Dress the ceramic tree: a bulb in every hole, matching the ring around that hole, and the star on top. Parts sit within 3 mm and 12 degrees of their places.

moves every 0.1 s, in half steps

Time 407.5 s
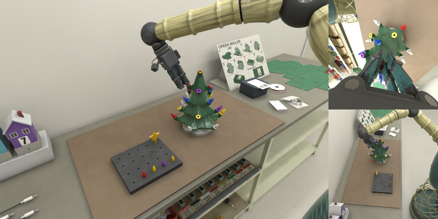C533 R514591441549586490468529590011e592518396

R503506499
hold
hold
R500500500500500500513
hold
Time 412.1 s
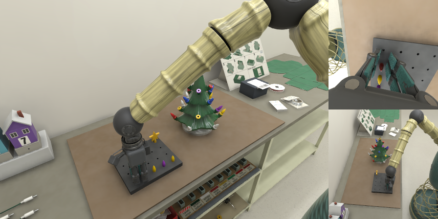C533 R470640362500600500460500592025e567513372

R500498500500500500475
hold
hold
hold
hold
hold
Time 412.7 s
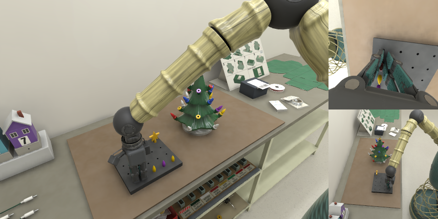C533 R470640362500600500460500592011e567513372

R500484500
R502466501
R512448508501496503500e537478510
R522438517501490506500e554472516
R537430531502486508500e575466525
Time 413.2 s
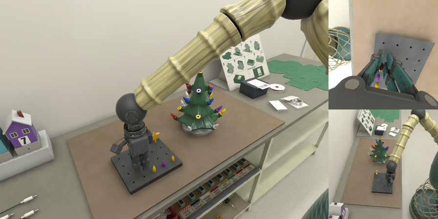C533 R473628365497600501456498590011e574508374

R549430542503482509500
R560436551502480511500
R567444558504478512500
R572448561504478512500
R575448561507476512500e620490540
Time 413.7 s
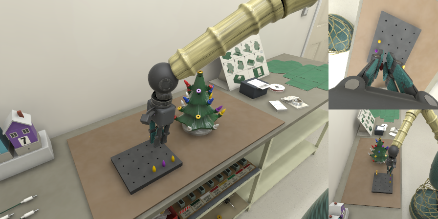C533 R491612379485599503440489579011e602500383

R575450561507476512500
R577452562507478512500
R577452562507478512500
R576452559510478511500
R576454559510478511500e624520526
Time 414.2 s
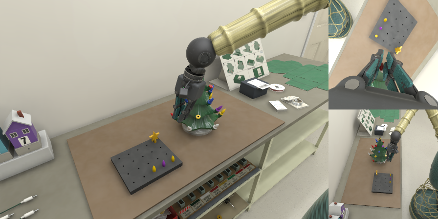C533 R511599396473596506427475564011e636501391

R577454562510478511500e626530527
R578454563510478511500e624536521
R578456563510478511500e621540517
R576460564512480510500e616546513
R573464567512480510500
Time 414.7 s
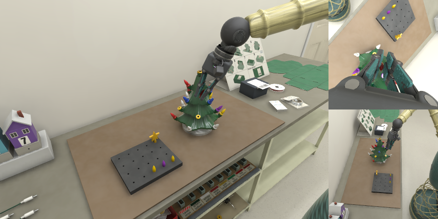C533 R533587413461592509419461545011e669511397

R571476570512478510500
R566486571512480510500
R552496563511484509500
R538500548510488507500
R523504531507492504500
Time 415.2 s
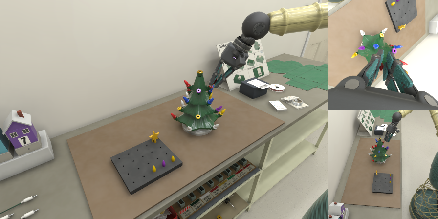C533 R547585429452587510417451527011e691525400

R511502517503496502500
R503502507502498501500
R499500502
hold
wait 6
R497502501
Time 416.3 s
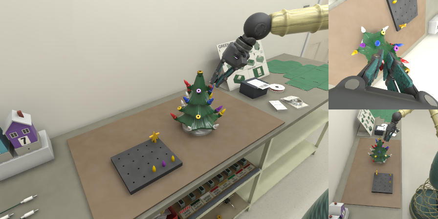C533 R548585431451587510417450526011e693528400

R496504502
R497508505
R497508505e497508508
R495508504
R494510501
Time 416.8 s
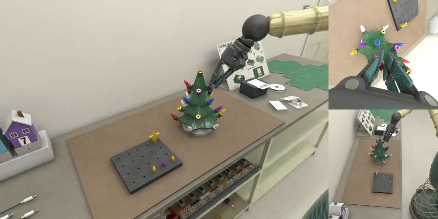C533 R547587432451587511417450526011e693529402

R493510500
R494510498
R493510500
R493508500
hold
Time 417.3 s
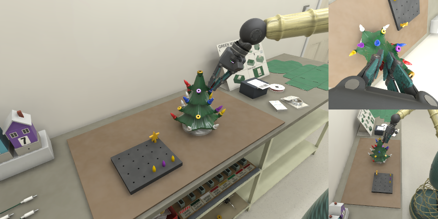C533 R546590433451587511417450526012e691528402

hold
R498500499500500500513
hold
hold
hold
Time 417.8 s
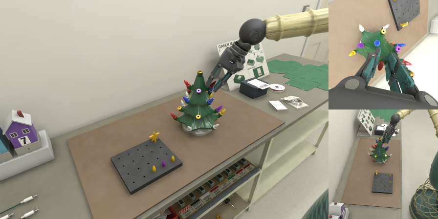C533 R546590432451587511417450526025e691528402

hold
R506488499
R512474496
R512464482501500498500
R503462466499500494500
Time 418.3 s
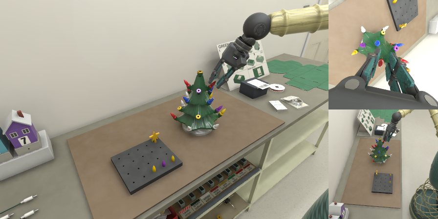C533 R548584430452587511417451526025e693527400

R483470449497502491500
R465484437495504490500e454456489
R447504427496504488500e432450494
R437522425495504485500e410448496
R428538427494504484500e395450496
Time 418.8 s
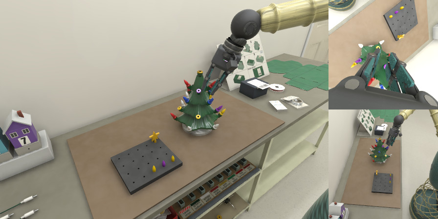C533 R536584412462592508413462531025e678515398

R423548431494506484500e387456498
R423552435495506485500
R422556440494504487500
R422556440494504487500
R422556440494504487500e373486494
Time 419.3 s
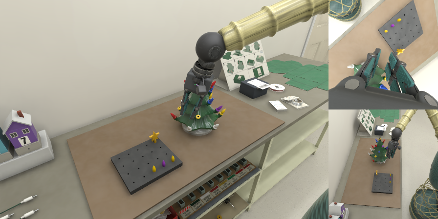C533 R515599395476597505410476536025e646505396

R422554437495504485500e371492492
R422552437497506486500e372498488
R423554435497506486500
R424554436497504486500
R426554435496504488500
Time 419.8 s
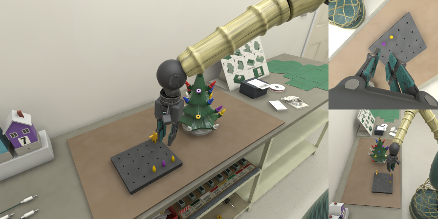C533 R496612380489599503409489541025e610505392

R428554434496506488500
R442550443496506488500
R453542455497504491500e422528485
R469528470499502494500e449522493
R484516485499500497500e472512496
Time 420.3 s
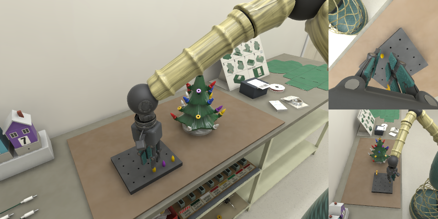C533 R481625366500600501410500545025e586511386

R494506491
hold
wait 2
R500500500
hold
hold
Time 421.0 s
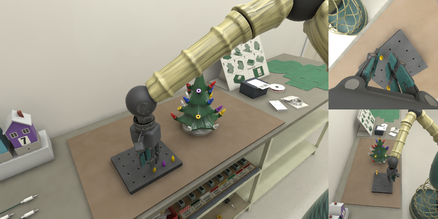C533 R480625365500600500410500544025e584511386

hold
hold
R502500501
hold
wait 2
R502526501
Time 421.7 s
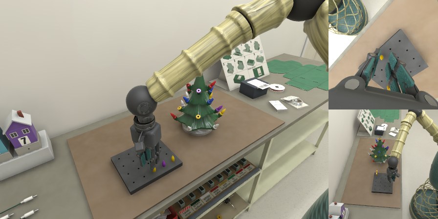C533 R481626366500600500410500545025e585511386

R503552502
R502562501
R500556500
R501538498
R500520500
